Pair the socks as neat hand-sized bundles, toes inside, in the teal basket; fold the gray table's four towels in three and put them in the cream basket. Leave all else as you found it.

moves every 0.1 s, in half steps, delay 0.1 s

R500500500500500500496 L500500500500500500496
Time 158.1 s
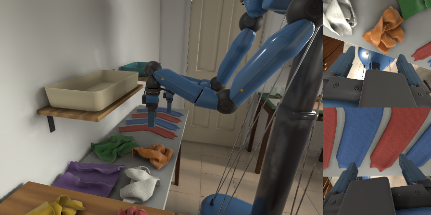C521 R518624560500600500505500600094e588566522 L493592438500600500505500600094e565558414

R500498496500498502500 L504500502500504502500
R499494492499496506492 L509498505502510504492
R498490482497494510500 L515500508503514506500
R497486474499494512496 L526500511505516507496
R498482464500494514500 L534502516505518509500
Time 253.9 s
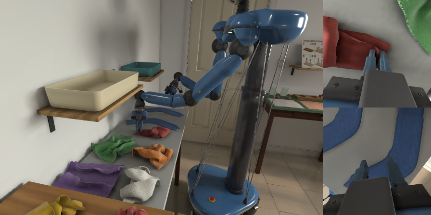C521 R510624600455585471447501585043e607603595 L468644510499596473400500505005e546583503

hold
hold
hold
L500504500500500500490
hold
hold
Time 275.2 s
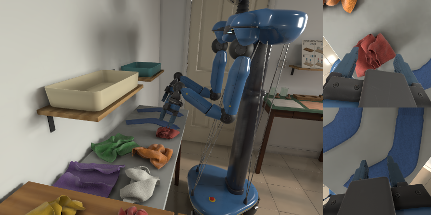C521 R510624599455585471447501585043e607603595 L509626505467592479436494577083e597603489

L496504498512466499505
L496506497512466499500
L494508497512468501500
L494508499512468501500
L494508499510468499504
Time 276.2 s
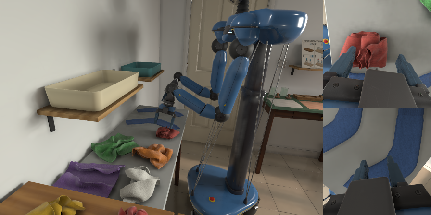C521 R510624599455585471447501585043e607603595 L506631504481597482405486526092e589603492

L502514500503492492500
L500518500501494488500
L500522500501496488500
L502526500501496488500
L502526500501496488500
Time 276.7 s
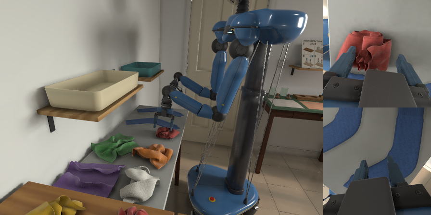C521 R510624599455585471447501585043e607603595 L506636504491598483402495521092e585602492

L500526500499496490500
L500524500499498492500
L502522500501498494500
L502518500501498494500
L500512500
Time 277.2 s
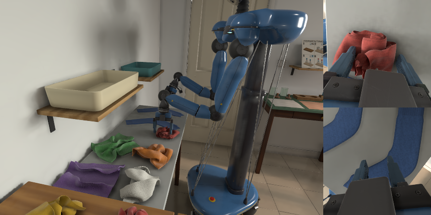C521 R510624599455585471447501585043e607603595 L506643504500598483402503519092e582601493

L500506500
hold
hold
L500502500500500500490
hold
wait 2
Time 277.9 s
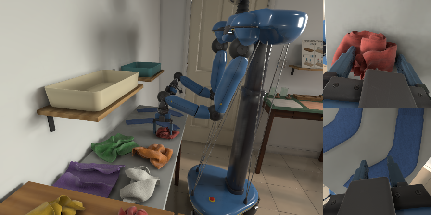C521 R510624599455585471447501585043e607603595 L506643504501598482402504519092e581601493

hold
hold
L500500500500500502490
L500502500500500502490
L500502500500500500497
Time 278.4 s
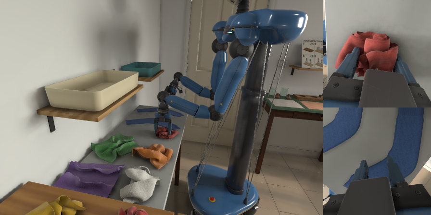C521 R510624599455585471447501585043e607603595 L506643504500598483402504519072e582601493

hold
hold
L500502498500500502490
hold
L500502500500500502497
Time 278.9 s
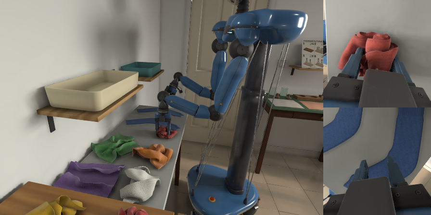C521 R510624599455585471447501585043e607603595 L507643504501598483402504519060e582601493

hold
hold
L500502500500500500490
hold
L500504500500500500497
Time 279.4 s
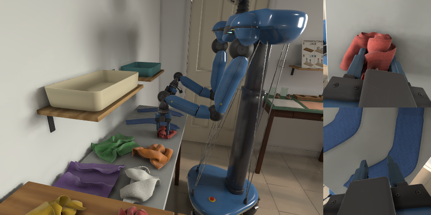C521 R510624599455585471447501585043e607603595 L507643504501598483402504519047e582601493

hold
hold
L500502498500500502490
hold
L500504500500500502497
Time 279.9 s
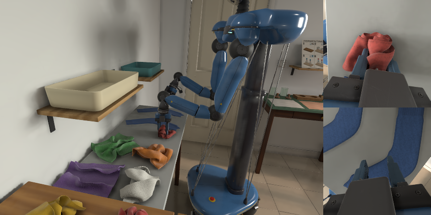C521 R510624599455585471447501585043e607603595 L507643504501599483402504519036e582601493

hold
hold
L498502500
L498500500
hold
hold
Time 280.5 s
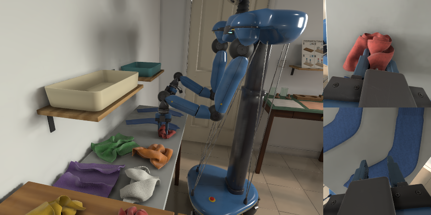C521 R510624599455585471447501585043e607603595 L507643504500599483402503519033e582601493

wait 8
L500500500500500500496
L500498500500500500490
L500496498500500500490
L500496498
L500498500
hold
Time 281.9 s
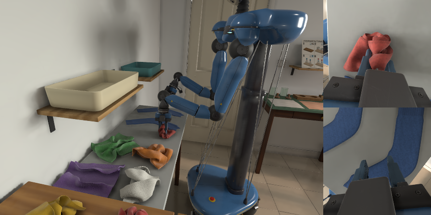C521 R510624599455585471447501585043e607603595 L507642504500599483402504519024e582601493

hold
hold
L500500500500500500503
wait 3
R500494500 L500494500500500500497
R500480500e500482500 L500480500e500482500
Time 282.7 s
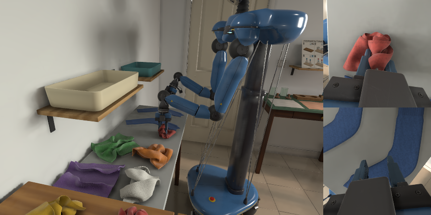C521 R510623599455585471447501585043e607603595 L507642504501599483402504519027e582601493

R500464500e500464500 L500464500e500464500
R500454500e498456500 L500454500e500456500
R502450500e496458500 L502450500e498458500
R500452500e498460500 L502452500e500460500
R500458500e500460500 L500458500e500460500
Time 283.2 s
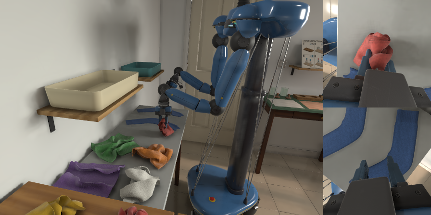C521 R510610599455585471447501585043e607593595 L507628504500599483402504519024e581590493

R500462500e500460500 L500462500e500460500
R500462500e502460500 L500462500e500460500
R500468500e504460500 L500468500e502460500
R502482500e506470497 L500482500e502470500
R502496500
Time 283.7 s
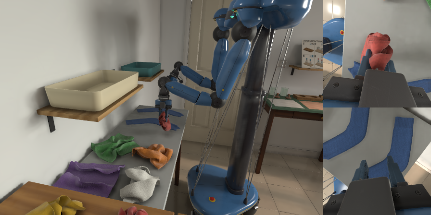C521 R510603599455585471447501585043e607582595 L507621504501599483402504519024e582580493

hold
hold
hold
hold
hold
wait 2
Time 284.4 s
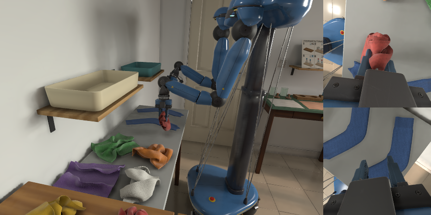C521 R510603599455585471447501585043e608582595 L507621504500599483402504519024e582580493

hold
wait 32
L500490504503500508500
L499478510508500515500
L502462516511502521500
L502448520513502523500
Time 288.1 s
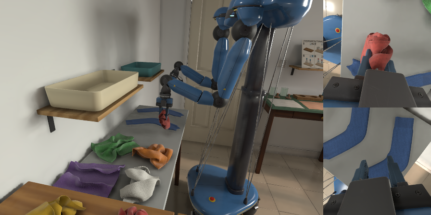C521 R510603599455585471447501585043e608582595 L507615506488599489402490519024e586581492

L503434526513502525500
L504424532513502527500
L504422534515502526500
L504420534515502526500
L504422534513502525500
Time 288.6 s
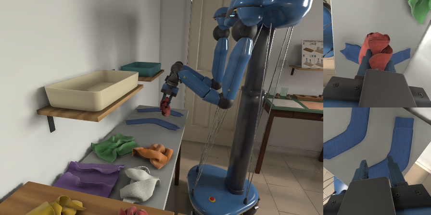C521 R510603599455585471447501585043e608582595 L508596514466594502408466518024e592582491

L502426534513502523500
L500430536513502523500
L499430538513502523500
L497428541515502520500
L497426541515502520500
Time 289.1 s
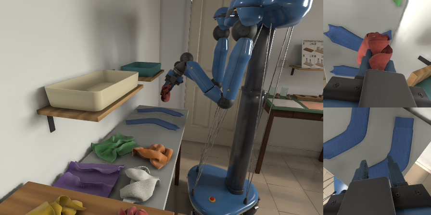C521 R510603599455585471447501585043e608582595 L508573526445582515419443513024e591582492

L497426543513502523500
L496426547513500521500
L494426547512500519500
L494428547510502519500
L494430547510502515500
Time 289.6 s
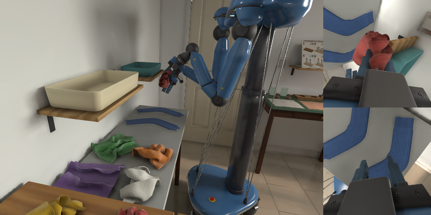C521 R510603599455585471447501585043e608582595 L506553538431568524431428507024e584580499

L492432547508502513500
L489432546505500511500
L487434546505500507500
L480432551505500505500
L472430554503500506500
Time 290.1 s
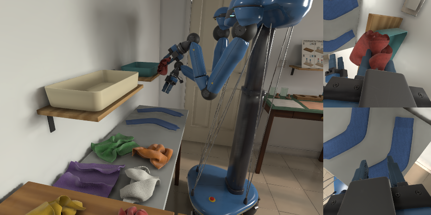C521 R510603599455585471447501585043e608582595 L502534552426561527437422503024e571573514

L466434554
L462442551502500504500
L459458543
L454476534
L447490527498502496500
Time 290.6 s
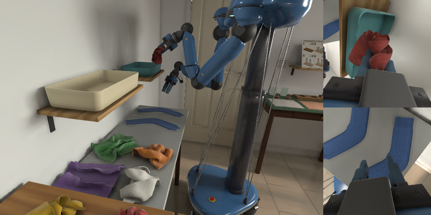C521 R510603600455585471447501585043e608582595 L490523564425560527438422503024e558562527

L438502524495502491500
L430506525492500483500
L424508525489500479500
L424508523489500479500
L428508521489500477500
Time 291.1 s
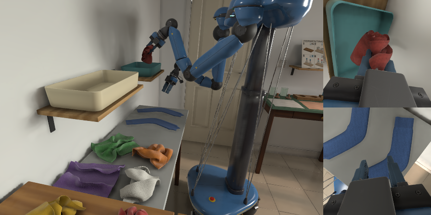C521 R510603600455585471447501585043e608582595 L470525571437575521425434510024e545549531

L436506518489500479500
L443506515490500483500
L459504511494500487500
L474502505497500492500
L488502503498500496500
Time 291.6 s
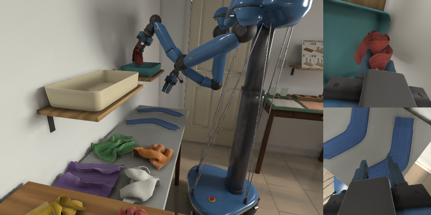C521 R510603599455585471447501585043e608582595 L458526574448584515417446514024e535535533

hold
hold
hold
hold
hold
L500508500500500496500
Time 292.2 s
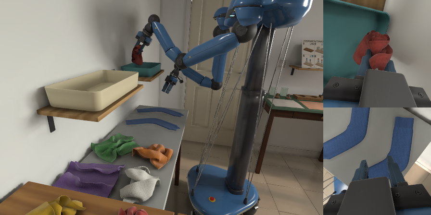C521 R510603599455585471447501585043e608582595 L458526574448584515417446514024e535534534

L498520502497500494500
L497534504495500493500
L497546508495502491500
L495552509495502491500
L495552507495500493500
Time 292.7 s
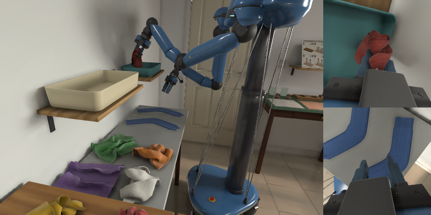C521 R510603599455585471447501585043e608582595 L457535576454588512414452516024e535535533

L497548504497500492500
L498542504497500492500
L502532502497500494500
L506524499498500496500
L506522499498500496500
